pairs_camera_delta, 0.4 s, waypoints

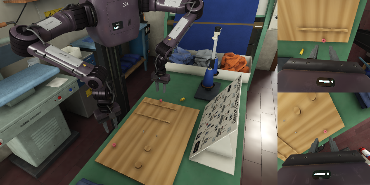R -130 167 845, 9 82 57, -84 37 -39, 36. L 143 -14 1148, 9 82 57, -85 -23 47, 36. Base. Camera 756, -9 -82 -57

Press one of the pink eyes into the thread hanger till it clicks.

R: position x=+1 y=+0 z=+0 rotation rx=+0.0 ry=-0.1 rz=+0.1 | L: position x=+0 y=+0 z=+0 rotation rx=+0.2 ry=-0.1 rz=+0.1 | base forward=-1 left=+0 turn_left=-0.8
